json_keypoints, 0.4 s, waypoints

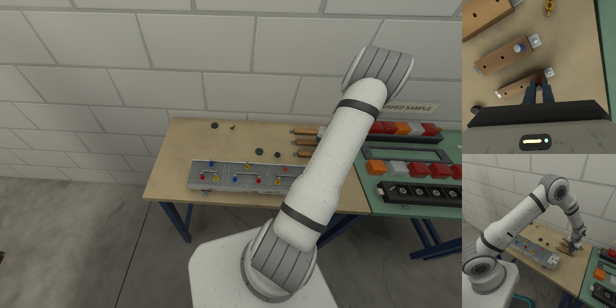R 440 -432 41, 0 0 -100, -64 -77 0, 11. Base. Head -15 52. Camera -4 130 747, 60 -17 -78, -27 -96 0
{"arm": {"points": [440.5, -432.8, 160.5, 450.4, -420.3, 40.6, 430.4, -444.6, 40.5]}, "base": [0.0, 0.0, 0.000], "head": [-0.269, 0.901]}

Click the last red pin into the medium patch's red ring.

{"arm": {"points": [435.6, -414.2, 198.3, 441.8, -405.7, 78.3, 429.3, -421.8, 78.3]}, "base": [0.1, 0.0, -0.001], "head": [-0.268, 0.901]}
